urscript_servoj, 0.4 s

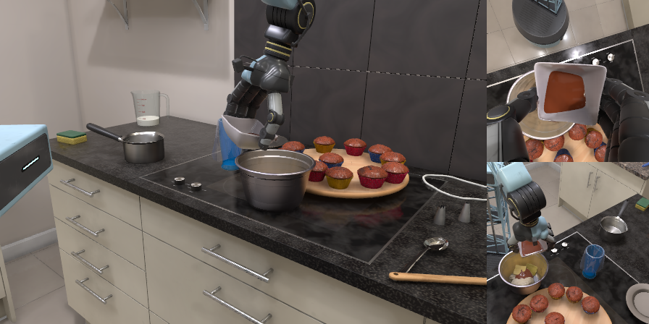R joints -28 42 18 90 -1 63 -71, 539 470 178, -30 -1 -95, -40 91 12, 92, tips 0 -62 176, 30 54 178, 0 54 178, -30 51 178. Torso joints 621. Camera 436 -433 406, 9 94 -32, 100 -9 1
servoj([-0.4835, 0.7333, 0.3159, 1.5750, -0.0119, 1.0944, -1.2452])
rq_move(100)
set_thumb([0.000, -0.062, 0.176])
set_index([0.030, 0.054, 0.178])
set_middle([0.000, 0.054, 0.178])
set_ring([-0.030, 0.051, 0.178])
set_torso([0.621])

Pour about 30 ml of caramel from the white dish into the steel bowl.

servoj([-0.6459, 0.6601, 0.2013, 1.6768, -0.1949, 0.9378, -1.0513])
rq_move(125)
set_thumb([0.000, -0.045, 0.175])
set_index([0.030, 0.041, 0.177])
set_middle([0.000, 0.042, 0.177])
set_ring([-0.030, 0.042, 0.177])
